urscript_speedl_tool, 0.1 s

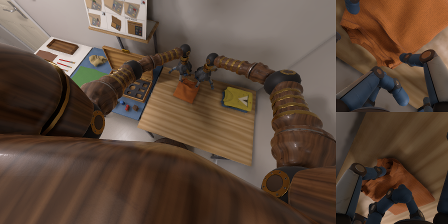R 272 863 619, -10 99 5, -42 0 -91, 50, tips 0 -33 179, 140 0 161, 0 37 179, 26 0 113. L 144 865 679, 9 100 -4, -42 0 -91, 50, tips 0 38 179, -26 0 114, 0 -32 179, -141 0 161. Base. Head 18 69. Camera 932, 0 93 36, 100 0 0

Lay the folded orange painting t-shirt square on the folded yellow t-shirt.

speedl(in_tool([0.009, -0.014, -0.004, 0.01, 0.07, 0.01]), a=5) # right
rq_move(190) # right
set_thumb([0.000, 0.000, 0.000]) # right
set_index([0.000, 0.000, 0.000]) # right
set_middle([0.000, 0.000, 0.000]) # right
set_ring([0.000, 0.000, 0.000]) # right
speedl(in_tool([0.006, -0.021, 0.002, -0.09, -0.08, -0.02]), a=5) # left
rq_move(190) # left
set_thumb([0.000, 0.000, 0.000]) # left
set_index([0.000, 0.000, 0.000]) # left
set_middle([0.000, 0.000, 0.000]) # left
set_ring([0.000, 0.000, 0.000]) # left
set_base([0.000, 0.000, 0.00])
set_head([0.00, 0.00])
